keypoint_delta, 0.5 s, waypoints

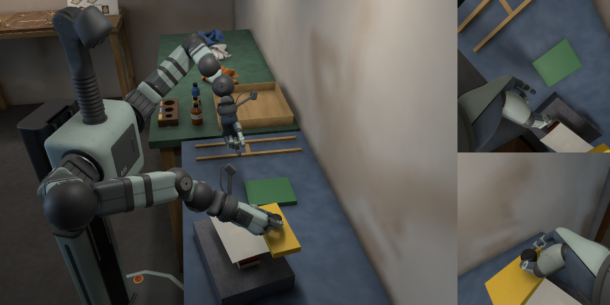R 90 671 682, 65 58 50, 61 -1 -79, 14, tips 13 20 104, 12 57 105, 6 38 53, -9 36 47. L 15 672 995, 32 51 -80, 19 -86 -47, 34, tips 13 -7 105, 12 -71 106, 6 -36 63, -8 -34 55. Base. Camera 874, -2 57 82, 100 3 0

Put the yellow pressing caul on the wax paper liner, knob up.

R416522537503500495487500518t502520494i503482494m500500500r500500500 L500500500499504502501496498t500499500i500500499m500500500r500500500 B500500500
